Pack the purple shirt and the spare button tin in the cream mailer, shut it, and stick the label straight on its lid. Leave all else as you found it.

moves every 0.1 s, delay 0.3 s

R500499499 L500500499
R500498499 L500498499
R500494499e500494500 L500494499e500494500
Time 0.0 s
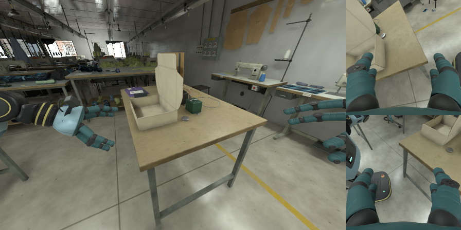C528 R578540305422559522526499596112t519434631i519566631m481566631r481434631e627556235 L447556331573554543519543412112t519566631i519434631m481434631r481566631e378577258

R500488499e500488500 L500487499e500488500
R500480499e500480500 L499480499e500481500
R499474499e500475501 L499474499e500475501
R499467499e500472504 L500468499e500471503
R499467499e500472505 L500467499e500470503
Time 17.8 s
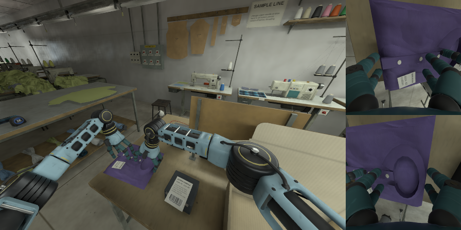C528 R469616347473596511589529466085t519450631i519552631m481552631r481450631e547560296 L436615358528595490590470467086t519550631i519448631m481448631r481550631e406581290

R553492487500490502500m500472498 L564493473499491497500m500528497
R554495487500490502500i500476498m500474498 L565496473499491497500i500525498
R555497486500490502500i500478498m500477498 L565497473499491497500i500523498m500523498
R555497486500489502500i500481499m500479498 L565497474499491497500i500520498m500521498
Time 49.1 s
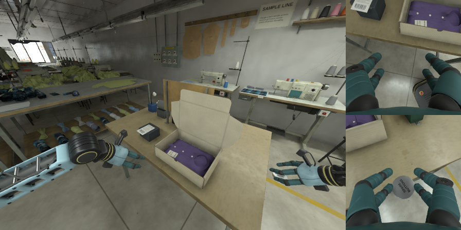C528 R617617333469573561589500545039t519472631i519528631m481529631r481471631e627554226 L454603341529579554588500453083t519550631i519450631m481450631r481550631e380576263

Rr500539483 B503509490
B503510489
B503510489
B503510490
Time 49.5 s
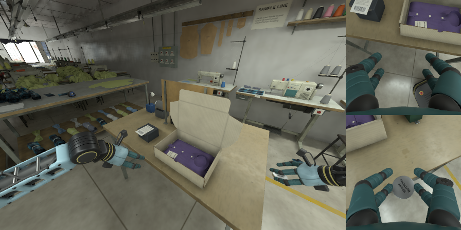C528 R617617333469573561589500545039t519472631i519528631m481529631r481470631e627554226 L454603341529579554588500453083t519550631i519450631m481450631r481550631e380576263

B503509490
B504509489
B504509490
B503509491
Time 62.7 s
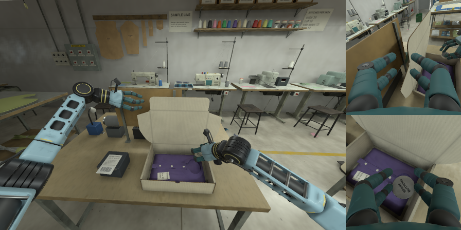C528 R530607353468570564588498547039t519472631i519528631m481529631r481471631e605590270 L458555386584534542538518409027t519522631i519478631m481479631r481522631e406571293

R455509508498492500500
R458511507498491500500
R465521505498492501500
R474531503498493501500
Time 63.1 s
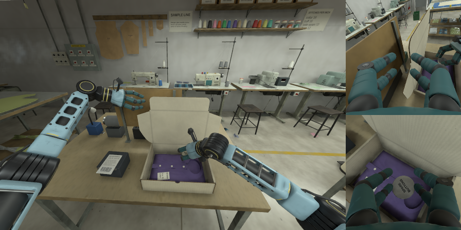C528 R514610357465572560585498552039t519472631i519528631m481529631r481471631e594592279 L459555387584536540535518408027t519522631i519478631m481479631r481522631e410568295

R484539501
R493542500
R499537499
R501529499
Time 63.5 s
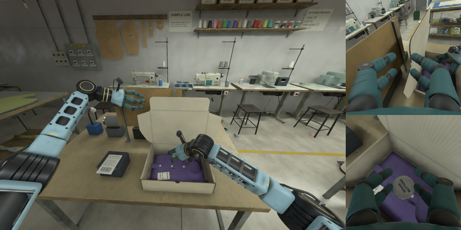C528 R503617358460573555581500559039t519472631i519528631m481529631r481471631e585593283 L459556387584536540535518408027t519522631i519478631m481479631r481522631e410568295

R501518499
Rt500493500i500506500m500466486r500534486
Rt500489500i500511500m500471489r500529489
Rm500473490r500527490
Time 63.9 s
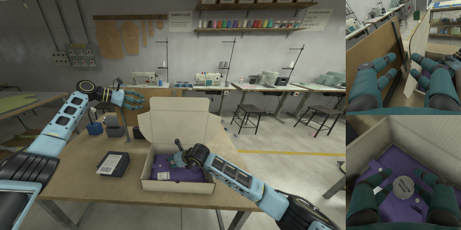C528 R502628359459573554580500560039t519472631i519528631m481529631r481471631e584598281 L459556387584536540535518408027t519522631i519478631m481479631r481522631e410568295

Rm500474491r500526491
Rm500476491r500524491
Rm500477492r500523492
Rm500479493r500521493
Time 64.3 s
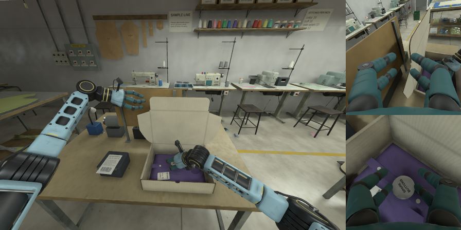C528 R502630359459573554580500560058t519462631i519537631m481530631r481470631e584598281 L459556387584536540535518408027t519522631i519478631m481479631r481522631e410568295

Rm500481494r500520494
Rm500482495r500518495
Rm500484495r500517495
Rm500485496r500515496
Rm500487497r500513497
Rm500488497r500512497
Rm500490498r500510498
Rm500491498r500508498
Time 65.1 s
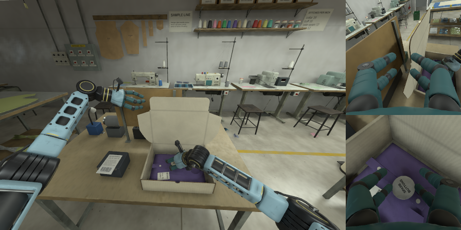C528 R502630359459573554580500560061t519461631i519538631m481531630r481469630e584598281 L459556387584536540535518408027t519522631i519478631m481479631r481522631e410568295

Rm500493499r500507499
Rm500494499r500505499
Rm500496499r500504499
Rm500497500r500503500
Rm500499500r500501500
Rm500500501r500500501
Rm500501500r500499500
Rm500503500r500498500
Rm500504500r500496500
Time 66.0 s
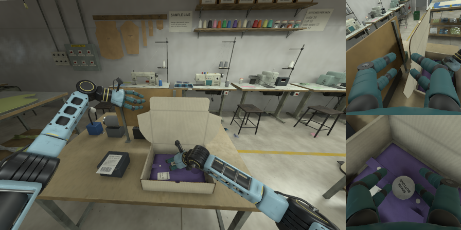C528 R502630359459573554580500560061t519461631i519538631m481531630r481468630e584598281 L459556387584536540535518408027t519522631i519478631m481479631r481522631e410568295

Rm500506500r500495500
Rr500495500
hold
hold
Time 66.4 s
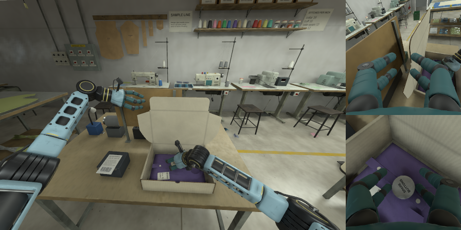C528 R502630359459573554580500560061t519461631i519538631m481535631r481466631e584598281 L459556387584536540535518408027t519522631i519478631m481479631r481522631e410568295

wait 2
R501497499
R501484499
R501468499
R504453498501499500500
R508445498502499500500
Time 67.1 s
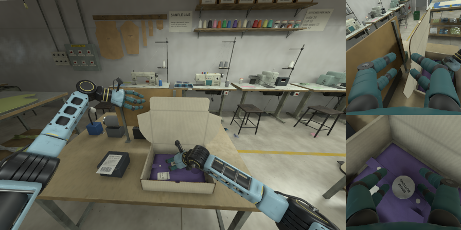C528 R502629359459573554580500560061t519461631i519538631m481538631r481462631e584598281 L459556387584536540535518408027t519522631i519478631m481479631r481522631e410568295

R517450497504498501500
R525460495506497501500
R533469495507496501500
R538475494506496501500t500506500i500494500m500494500r500506500
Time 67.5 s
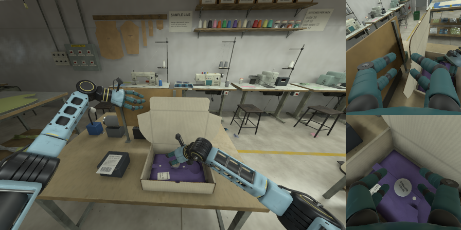C528 R503618359459573555580499561061t519461631i519538631m481538631r481462631e585594283 L459556387584536540535518408027t519522631i519478631m481479631r481522631e410568295

R541479493505496500500t500512500i500488500m500488500r500512500
R543481493504495499500t500512500i500488500m500488500r500512500
R544484493502495498500t500511500i500488500m500488500r500512500
R545485493500495498500t500503499i500495499m500495499r500505499
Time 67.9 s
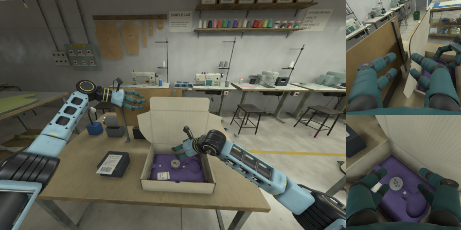C528 R512606357456568558577496563059t519463631i519538631m481537631r481463631e594590280 L459556387584536540535518408027t519522631i519478631m481479631r481522631e410568295

R545488494499496497500t500504500i500496500m500497500r500503500
R545490494497496497500t500504499i500494499m500495499r500505499
R545492496496496496500t500509498i500487497m500488497r500512497
R544494497495496496500t500501500i500497500m500497500r500503500
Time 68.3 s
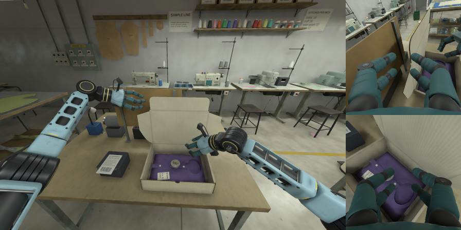C528 R526600355454567558574493567032t519476631i519525631m481524631r481476631e604586274 L459556387584536540535518408027t519522631i519478631m481479631r481522631e410568295

R544495498495496496500t500498501i500503501m500502501r500498501
R543496500494496497500m500505502r500495502
R543497502494496497500t500498501
R542498505493496498500
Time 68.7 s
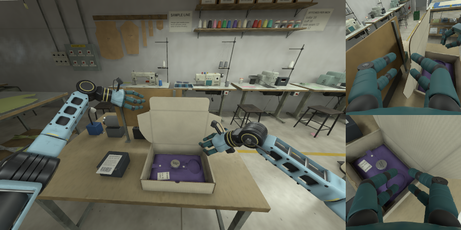C528 R540598354454571553570493571018t519482629i519516629m481517629r481483629e611582268 L459556387584536540535518408027t519522631i519478631m481479631r481522631e409568295

R541498509494496499500
R539497512495497500500
R537497517497497501500
R534496521498497502500
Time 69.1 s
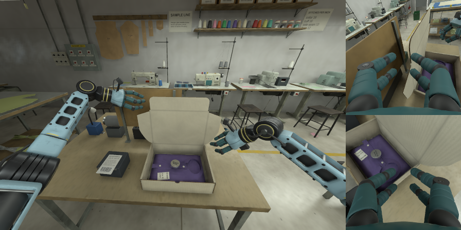C528 R554597355454576546567495574027t519478631i519521631m481521631r481479631e614579265 L459555387584536540535518408027t519522631i519478631m481479631r481522631e409568295

R530495526501498504500
R526494530503498506500
R523492535506499508500
R519491538508499510500
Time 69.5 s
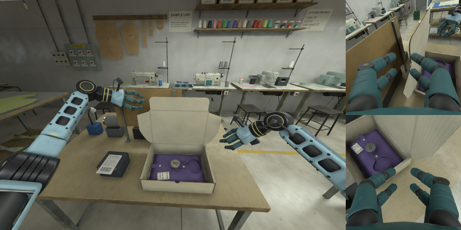C528 R566596360451577541564500577027t519478631i519522631m481522631r481478631e613578267 L459555387584536540536518408027t519522631i519478631m481479631r481522631e409568295

R515490538510499510500
R511490533510499509500
R507493522508500506500
hold
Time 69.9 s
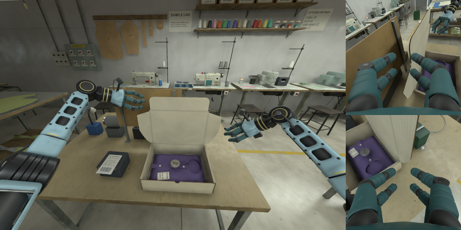C528 R574594371444571542562502579027t519478631i519522631m481522631r481478631e608577274 L459555387584536540536518408027t519522631i519478631m481479631r481522631e409568295

R501498504
hold
hold
hold
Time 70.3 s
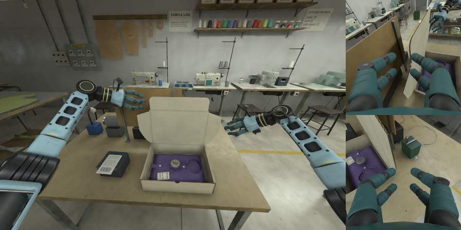C528 R577591379438562547561500580027t519478631i519522631m481522631r481478631e603575279 L459556387584536540536518408027t519522631i519478631m481479631r481522631e409568295

L511499499
L522499498t500495500i500505500m500504500r500495500
L531500498t500494498i500510497m500510497r500490497
L533500497t500496500i500504500m500504500r500496500
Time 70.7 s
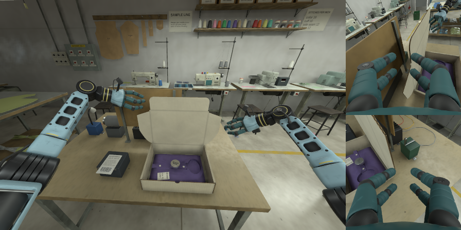C528 R577591380438562548561500579027t519478631i519522631m481522631r481478631e603575279 L459555387584536540535518408027t519522631i519478631m481479631r481522631e409568295

L532500497t500492498i500512496m500512496r500488496e508500504
L527499497t500498501i500502501m500502501r500498501
L518498497t500497501i500502501m500502501r500498501
Lt500498501i500501502m500501502r500500502
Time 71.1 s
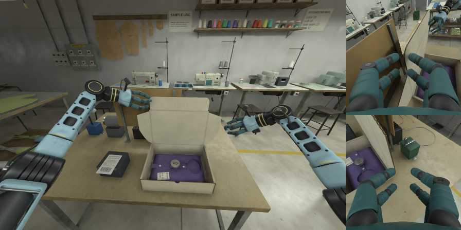C528 R577591380438562548561500579027t519478631i519522631m481522631r481478631e603576279 L468556387584537540535518408016t519517630i519485630m481485630r481515630e412569296

L504499498t500496500i500503501m500503501r500497501
Lt500495500i500504500m500504500r500496500
Lt500495500i500505500m500505500r500495500
Lt500499500i500505500m500505500r500495500
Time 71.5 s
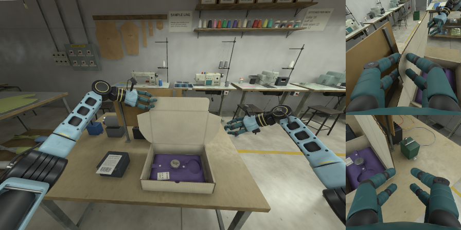C528 R577591380438562548561500579027t519478631i519522631m481522631r481478631e603575279 L474555387584537540536518408007t519512631i519489631m481489631r481512631e413569297

Lt500492496i500513494m500513494r500488494
Lt500484491i500526484m500526484r500475485
L500500499t500477485i500534474m500534474r500466475
L499500498501500500500i500533475m500533475
L499500496505502500500t500480488r500469478
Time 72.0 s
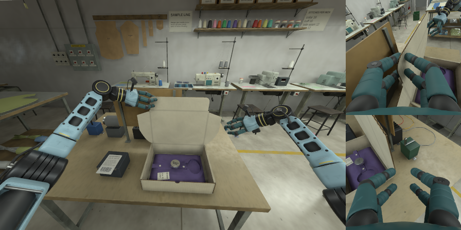C528 R577591380438562548561500579027t519478631i519522631m481522631r481478631e603575279 L474555387584536540535518408001t519509631i519492632m481492632r481509632e413569297

L498501493511504500500r500469478
L498502490518506500500
L498503488523508500500
L498505486529510502500
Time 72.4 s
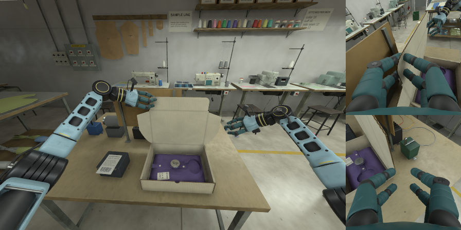C528 R577591380438562548561500579027t519478631i519522631m481522631r481478631e603575279 L474555386585536539535519408000t519506629i519493631m481493631r481506630e413569297

L498508484534512503500
L498511484539513505500
L498514485541513507500t500483490i500534474m500530478
L498516486542513509500
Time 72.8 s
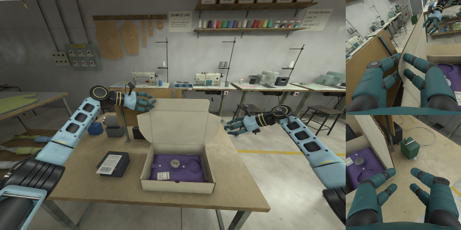C528 R577591380438562548561500579027t519478631i519522631m481522631r481478631e603575279 L474556383588528539527540412000t519506629i519493631m481494630r481507630e410575295

L498518488542512511500
L498520490541510513500i500534475r500467476
L498522492541508516500
L499523494541506517500e497512492
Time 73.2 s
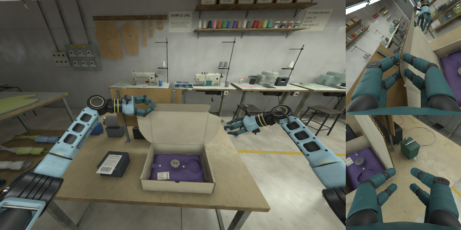C528 R577591381438562548561500579027t519478631i519522631m481522631r481478631e603576280 L474559379592517537513574434000t519505629i519492631m481495630r481508630e408583291

L499523496541504519500
L499523499540501519500
L499523501540498519500t500481489i500532477
L500523503540495518500
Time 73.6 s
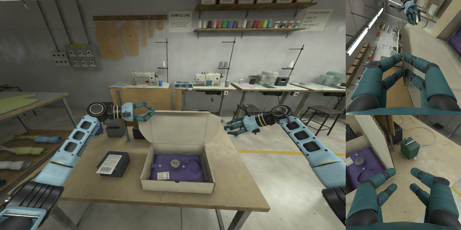C528 R577591381438562548561500579027t519478631i519522631m481522631r481478631e603575280 L474565375593515535492598480000t519506629i519494629m481495629r481507630e407590288

L500522505539493517500i500530479m500529480
L500519506534492515500
L499515505526493511500
L499506501505497503500
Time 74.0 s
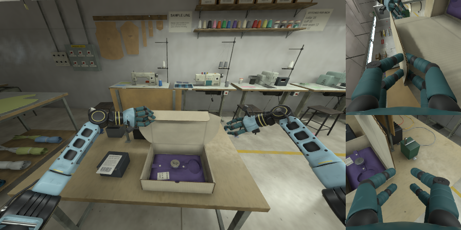C528 R577591381438562548561500579027t519478631i519522631m481522631r481478631e602576280 L474571376589515544473593523000t519507630i519495629m481495629r481508630e406596284

L498497497485503495500t500484491i500523486m500522486r500472482
L497490495470506489500t500494497i500508496m500508496r500490495
L497486495463506486500t500501500i500499500m500499500r500501500
L497483496460505485500t500503500i500496500m500497500r500503500
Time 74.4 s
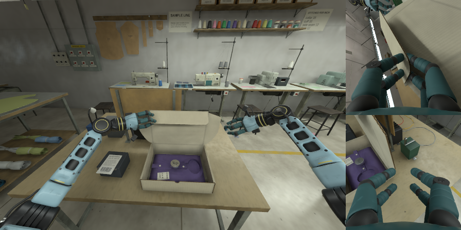C528 R577591381438562548561500579027t519478631i519522631m481522631r481478631e602576280 L474574377585512551463583542000t519508630i519495628m481496629r481508631e406598282

L498482497459504483500t500504500i500495500m500496500r500505500
L498481499459501483500t500512500i500486501m500487501r500513500e502481513
L497481501460498483500i500484502m500485501r500511500
L494482503463496484500i500484502m500487501
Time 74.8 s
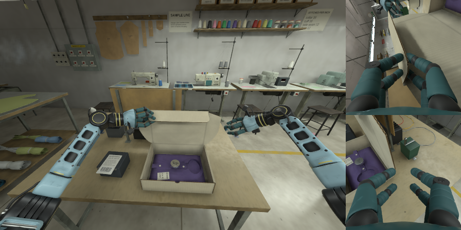C528 R577591380438562548561500579027t519478631i519522631m481522631r481478631e603576280 L473571376590516541477596514001t519510631i519492629m481492630r481510631e407594285

L489483503468496486500i500492501m500495501
L472488503477497490500i500500501
L455493502485498494500i500504500m500501500
L449497497488498497500
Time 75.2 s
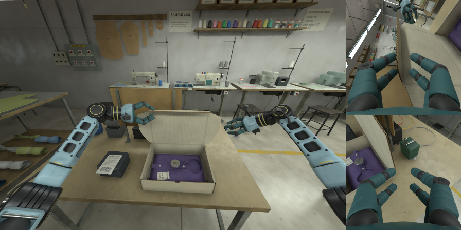C528 R577591380438562548561500579027t519478631i519522631m481522631r481478631e603575279 L472564376593515534498594465030t519522631i519475631m481477631r481521631e407587289

L453499492488498498500
L463501487486498499500
L470502485484498499500
L475504486484497499500
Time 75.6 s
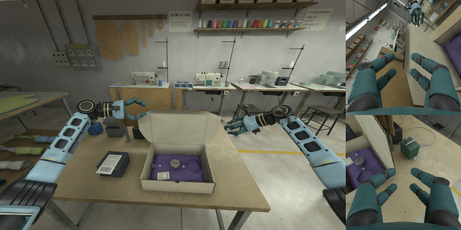C528 R577591380438562548561500579027t519478631i519522631m481522631r481478631e603575279 L461562377593515534505586449029t519522631i519477631m481477631r481522631e405585288

L476505487484496500500
L477507489485495501500
L478508491486495502500e486492490
L479510494487494503500
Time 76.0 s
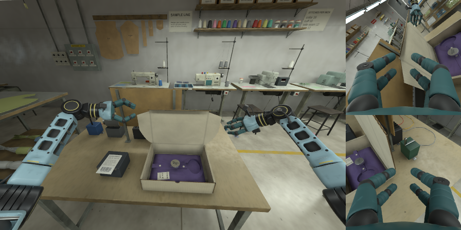C528 R577591380438562548561500579027t519478631i519522631m481522631r481478631e603575279 L451562373592519534508576436028t519522631i519478631m481478631r481522631e399584284

L480511497487492504500
L482512500488491504500
L483513503488490504500
L485514505489490504500
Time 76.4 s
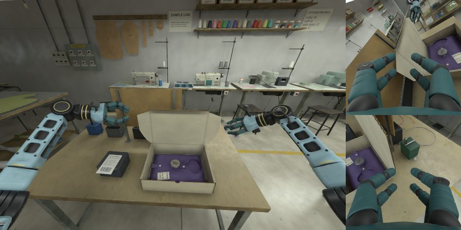C528 R577591380438562548561500579027t519478631i519522631m481522631r481478631e603575279 L443565370590526535511565425028t519522631i519478631m481478631r481522631e394582280

L486514507489489504500
L488514509489489503500
L490515510489488503500
L492515512489488502500
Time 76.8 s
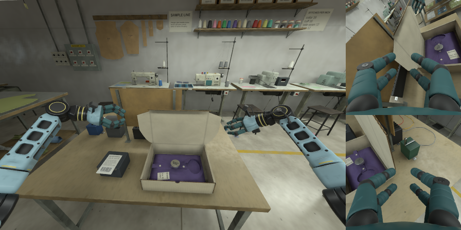C528 R577591380438562548561500579027t519478631i519522631m481522631r481478631e603576279 L437570371585535540517555418028t519522631i519478631m481478631r481522631e391581278

L494515512489488502500
L496515513488489501500
L498516513488489501500
L500515513488489500500
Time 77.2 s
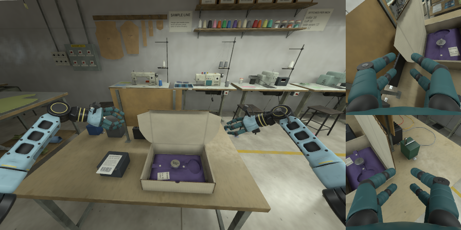C528 R577591380438562548561500579027t519478631i519522631m481522631r481478631e603576279 L433576376577544546527543414028t519522631i519478631m481478631r481522631e391579278

L501515512487489499500
L503515511487490499500
L505515510486491498500
L508517511484491497500
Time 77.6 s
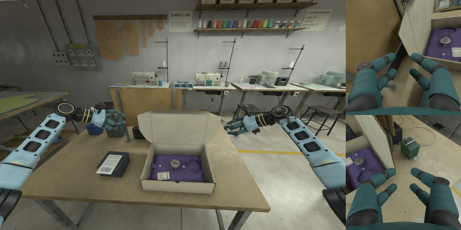C528 R577591380438562548561500579027t519478631i519522631m481522631r481478631e603576279 L433581380572550548536533413028t519522631i519478631m481478631r481522631e393579280

L510518511482491497500
L510517509483492497500
L509513507485493497500
L506508504
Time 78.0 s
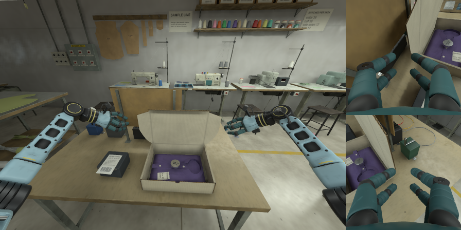C528 R577591380438562548561500579027t519478631i519522631m481522631r481478631e603576279 L434586384568556547546518413028t519522631i519478631m481478631r481522631e396578284

hold
hold
hold
hold
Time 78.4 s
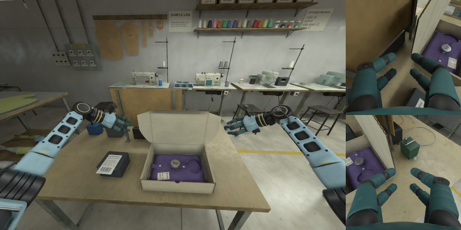C528 R577591380438562548561500579027t519478631i519522631m481522631r481478631e603576279 L437591387567561542553501415028t519522631i519478631m481478631r481522631e401576288

R489500499t500503499i500496499m500496499r500504499 L512499499500500500500t500496501i500505500m500505500r500495500
R478500501t500511497i500484495m500484495r500516495 L523499499
R471500501t500504499i500495499m500494499r500506499 L529500498t500496500
R470499501t500511496i500483493m500483493r500517493 L530500498t500494498i500510497m500509497r500490497
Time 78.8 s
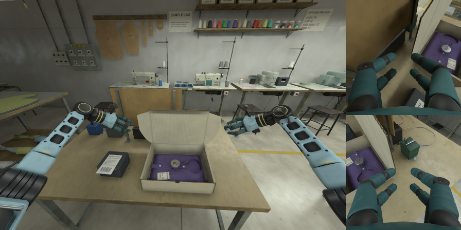C528 R577591380438562548561500579027t519478631i519522631m481522631r481478631e603576279 L437591387567561542553500415028t519522631i519478631m481478631r481522631e401576289

R471499500t500501500i500499500m500499500r500501500 L528500498t500499500i500501500m500501500r500499500
R474499500t500508498i500489496m500489496r500511496 L525499497
R482499499t500494503i500510504m500510504r500490504 L518499497
R489499499i500511505m500510504 L510499498
